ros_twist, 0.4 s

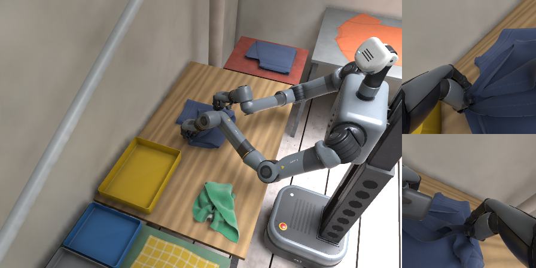R 651 -33 98, 17 0 -99, 90 -40 16, 0, tips 16 41 124, 24 53 125, 6 52 125, -13 48 121. L 732 132 34, 7 0 -100, -99 12 -7, 0, tips 17 -38 123, 24 -55 124, 6 -54 125, -13 -48 121. Base. Camera 263 1069 1234, 26 -60 -75, -92 -40 0

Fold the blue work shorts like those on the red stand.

right_twist: {linear: {x: 0.078, y: -0.034, z: -0.007}, angular: {x: 0.02, y: -0.08, z: -0.10}}
right_gripper: {position: 0.000}
right_thumb: {thumb_x: 0.000, thumb_y: 0.000, thumb_z: 0.000}
right_index: {index_x: 0.000, index_y: 0.000, index_z: 0.000}
right_middle: {middle_x: 0.000, middle_y: 0.000, middle_z: 0.000}
right_ring: {ring_x: 0.000, ring_y: 0.000, ring_z: 0.000}
left_twist: {linear: {x: 0.000, y: 0.000, z: 0.000}, angular: {x: 0.00, y: 0.00, z: 0.00}}
left_gripper: {position: 0.000}
left_thumb: {thumb_x: 0.000, thumb_y: 0.000, thumb_z: 0.000}
left_index: {index_x: 0.000, index_y: 0.000, index_z: 0.000}
left_middle: {middle_x: 0.000, middle_y: 0.000, middle_z: 0.000}
left_ring: {ring_x: 0.000, ring_y: 0.000, ring_z: 0.000}
cmd_vel: {linear: {x: 0.000, y: 0.000}, angular: {z: 0.000}}
